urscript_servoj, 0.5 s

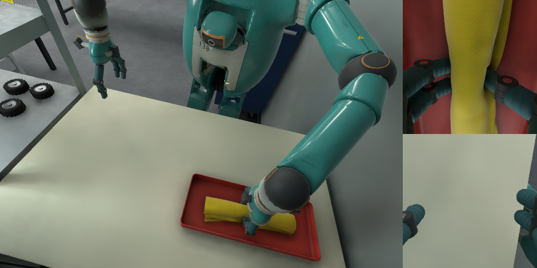R joints 80 75 -75 117 91 -80 -134, 398 -256 138, 0 0 -100, -97 -22 0, 92, tips 0 -55 146, 12 54 147, -12 54 147. L joints 81 47 -89 55 -77 75 35, 551 286 22, -13 -3 -99, 97 22 -13, 26, tips 0 20 143, 12 -23 145, -12 -22 146. Torso joints 487. Base. Camera 779 182 552, -61 -18 -77, -40 91 11
servoj([1.3979, 1.3096, -1.3074, 2.0380, 1.5942, -1.4007, -2.3366]) # right
rq_move(69) # right
set_thumb([0.000, -0.055, 0.146]) # right
set_index([0.012, 0.054, 0.147]) # right
set_middle([-0.012, 0.054, 0.147]) # right
servoj([1.4092, 0.8138, -1.5476, 0.9611, -1.3465, 1.3166, 0.6123]) # left
rq_move(203) # left
set_thumb([0.000, 0.020, 0.143]) # left
set_index([0.012, -0.023, 0.145]) # left
set_middle([-0.012, -0.022, 0.146]) # left
set_torso([0.487])
set_base([0.000, 0.000, 0.0000])

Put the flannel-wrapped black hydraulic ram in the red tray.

servoj([1.3980, 1.3103, -1.3071, 2.0391, 1.5943, -1.4007, -2.3362]) # right
rq_move(68) # right
servoj([1.4179, 0.8336, -1.5489, 0.9970, -1.3629, 1.2940, 0.6344]) # left
rq_move(209) # left
set_thumb([0.000, 0.023, 0.144]) # left
set_index([0.012, -0.023, 0.147]) # left
set_middle([-0.012, -0.023, 0.146]) # left
